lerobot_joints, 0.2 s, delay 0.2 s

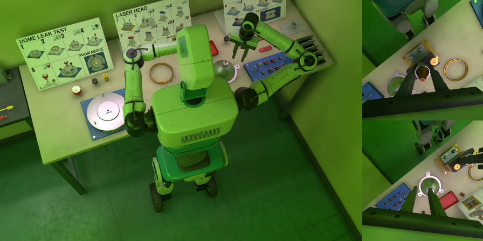R joints 127 76 -101 122 -68 107 89, 329 -333 1112, 0 0 -100, 64 77 0, 35. L joints 93 -7 -83 89 -87 97 -106, 339 -114 1020, -1 0 -100, 38 93 0, 45. Torso joints 398. Base. Camera -540 285 2506, 39 -16 -91, -28 -96 5
{"right_j1.pos": 127.3, "right_j2.pos": 75.5, "right_j3.pos": -100.6, "right_j4.pos": 122.5, "right_j5.pos": -68.1, "right_j6.pos": 106.6, "right_j7.pos": 88.9, "right_grip.pos": 27, "left_j1.pos": 93.3, "left_j2.pos": -7.0, "left_j3.pos": -82.9, "left_j4.pos": 89.0, "left_j5.pos": -86.5, "left_j6.pos": 96.8, "left_j7.pos": -105.6, "left_grip.pos": 35, "t1.pos": 398.1, "forward.pos": 0.0, "left.pos": 0.0, "turn_left.pos": 0.0}

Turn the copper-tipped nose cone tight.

{"right_j1.pos": 127.3, "right_j2.pos": 75.5, "right_j3.pos": -100.6, "right_j4.pos": 122.4, "right_j5.pos": -68.1, "right_j6.pos": 106.6, "right_j7.pos": 88.9, "right_grip.pos": 27, "left_j1.pos": 92.8, "left_j2.pos": -7.1, "left_j3.pos": -82.5, "left_j4.pos": 88.9, "left_j5.pos": -87.2, "left_j6.pos": 97.4, "left_j7.pos": -153.1, "left_grip.pos": 43, "t1.pos": 398.1, "forward.pos": 0.0, "left.pos": 0.0, "turn_left.pos": 0.0}
